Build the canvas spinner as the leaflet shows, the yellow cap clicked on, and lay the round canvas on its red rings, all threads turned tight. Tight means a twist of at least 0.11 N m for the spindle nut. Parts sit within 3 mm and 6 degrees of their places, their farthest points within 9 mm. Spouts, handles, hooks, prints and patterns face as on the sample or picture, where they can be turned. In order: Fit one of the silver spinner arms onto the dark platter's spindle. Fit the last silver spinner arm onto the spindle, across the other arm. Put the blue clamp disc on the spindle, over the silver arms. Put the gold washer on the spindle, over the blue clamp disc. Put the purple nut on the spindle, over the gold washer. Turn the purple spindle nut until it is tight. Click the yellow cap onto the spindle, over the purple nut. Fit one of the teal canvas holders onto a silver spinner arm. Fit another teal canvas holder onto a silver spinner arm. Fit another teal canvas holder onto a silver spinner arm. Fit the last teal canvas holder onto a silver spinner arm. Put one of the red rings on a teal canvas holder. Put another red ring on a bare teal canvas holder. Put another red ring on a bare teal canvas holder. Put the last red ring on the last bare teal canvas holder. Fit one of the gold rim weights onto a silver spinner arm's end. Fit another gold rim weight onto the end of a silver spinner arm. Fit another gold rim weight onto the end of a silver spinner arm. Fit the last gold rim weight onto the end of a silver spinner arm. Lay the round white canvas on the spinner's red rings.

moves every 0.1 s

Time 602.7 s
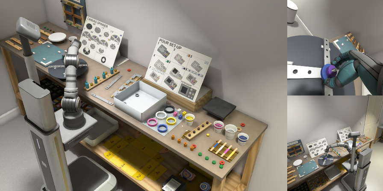C537 R345829778500600501416500554043t513511605i520567606m505566605e377770689

Rt500512500i500487500m500488500
Rt500512500m500489500
Rt500510500i500493500m500494500
Rt500504498i499495498m500497498
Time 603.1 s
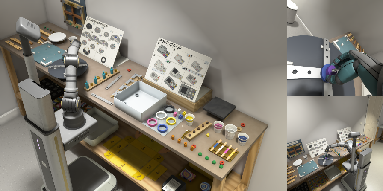C537 R345829778500600501416500554024t513520605i520556606m506556606e377770689

R502500499t501516495i498490497m499492496
Rt503527489i498485494m499487493
Rt503529489i498484494m499486494
Rt503529489i497482494m499484494
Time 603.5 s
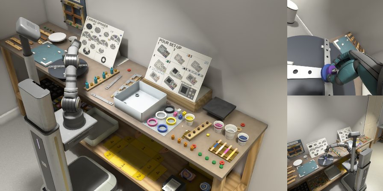C537 R345829778500600501416500554021t513522604i521555605m505555605e377770689

hold
Rm500484493
hold
hold
R502499500499522499500
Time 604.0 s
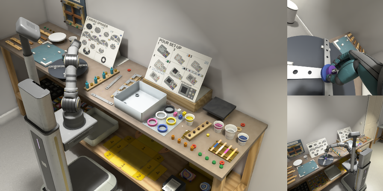C537 R345829778500600501416499554021t513522604i520555606m505555605e377770689

R502499500499541499500
R502499499500538500500
Rt501528489i498483494m500486494
hold
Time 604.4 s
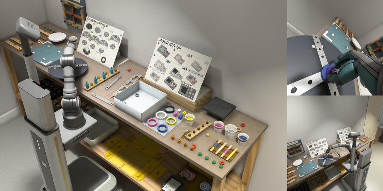C537 R345829778500600500442500581021t513521604i520555606m505555605e374766682

R502499500500501500500
hold
Rt502527490i497485495
R502499499500503500500t502526490m499486494
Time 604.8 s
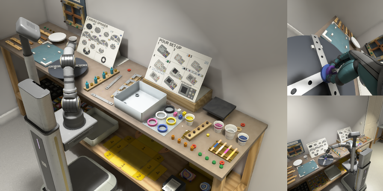C537 R345829778500600500444500583021t513521604i521554606m506555605e374766682

R502499499500516500500
R502500499500532500500m499487494
R502500499500542500500t501525491
R502499499500543500500
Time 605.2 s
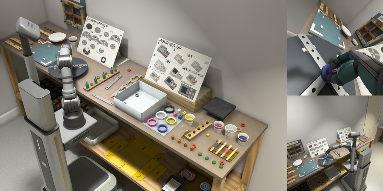C537 R345829778500600500479500598021t512522604i520555606m506556606e370764679

R502499500500531500500
hold
Rt506525491m499485494
hold
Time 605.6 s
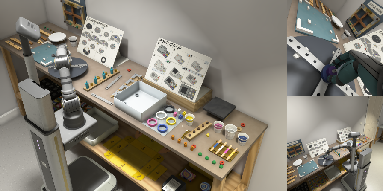C537 R345829778500600500499500600021t510522604i520554606m506556606e367764677

hold
R503499499500514499500
R503499499500525499500
R502499499500523499500
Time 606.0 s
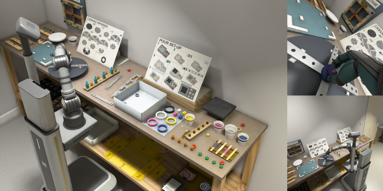C537 R345829778500600500517500599021t509522604i520554606m506556606e365765678

R503499499t507524491i498486495
hold
Rt509524491
hold
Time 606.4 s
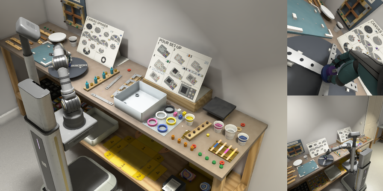C537 R345829778501600500522499598020t510522604i522553606m507556606e363765678

Rt507518495i497490497m498488496
Rt502506499i499497499m499496499
Rt499500500i500501500m500501500
Rt500499500i500501500
Rt500499500i500501500m501501500
Rt500498500i500502500m500502500
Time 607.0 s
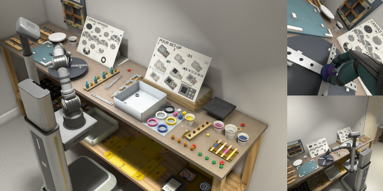C537 R345829778501600500522500597025t509519604i523556606m507558606e363765678

Rt501495499i499506499m500505499
Rt502493500i499510499m499507499
Rt503496500i498508499m499504499
Ri498503500
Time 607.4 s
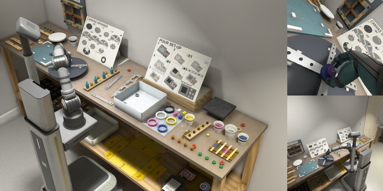C537 R346829778501600500523500597038t511514604i521565605m506564605e363765678

Rt501501500
Rt501501500
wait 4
R500500500
hold
hold
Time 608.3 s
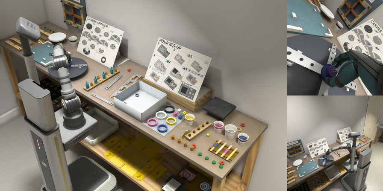C537 R345829778501600500523500597037t513515604i520564605m506564605e363765678

hold
R502491499
R502482499
R501478499
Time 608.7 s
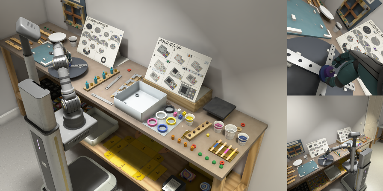C537 R345825778501600500523500597037t513515604i520564605m506564605e363765677

R501481500
R501488500
hold
hold
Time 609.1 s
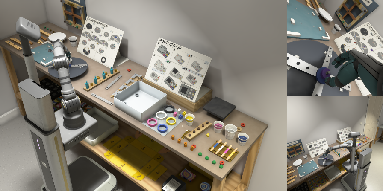C537 R345821778501600500523500597037t513515604i520564605m506564605e364765677

hold
B500499500
B500494500
B500484500
R502499499500500501500 B500471501
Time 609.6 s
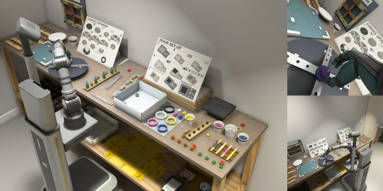C537 R347822776501600500523500597037t513515604i520564605m506564605e366765675

B500460501
B500450501
B501443501
B501437501
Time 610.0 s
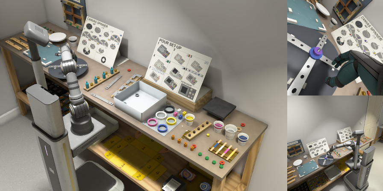C537 R362821763500600500522500597037t513515604i520564605m506564605e381764662

B500434501
B500433501
B500435501
B501439501
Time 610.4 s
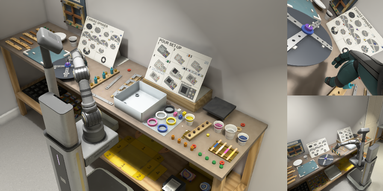C537 R383821745500600500522500598037t513515604i520564605m506564605e403765644

B501444501
B500452501
B500462501
B500473500
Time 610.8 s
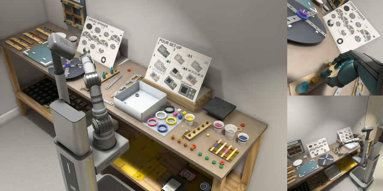C537 R398821732500600500522500598037t513515604i520564605m506564605e419765630

R500500501 B500485500
hold
hold
hold
